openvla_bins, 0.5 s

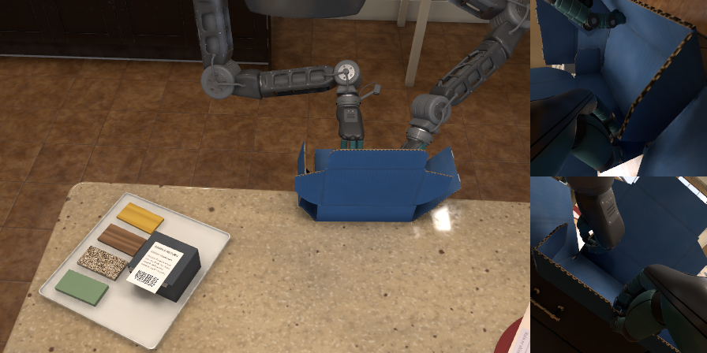R 234 -47 1549, -1 87 50, -1 50 -87, 0, tips 16 46 122, 23 60 124, 6 60 125, -10 41 59. L 352 49 1437, 24 97 1, 97 -24 -3, 0, tips 10 -38 123, 22 -51 124, 5 -49 124, -10 -43 56. Base. Camera 1150, -2 -68 -74

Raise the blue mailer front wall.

128 135 117 177 129 128 0 128 128 128 128 128 128 128 128 128 128 129 126 128 128 128 128 128 128 0 128 128 128 128 128 128 128 128 128 128 128 128 128 128 128
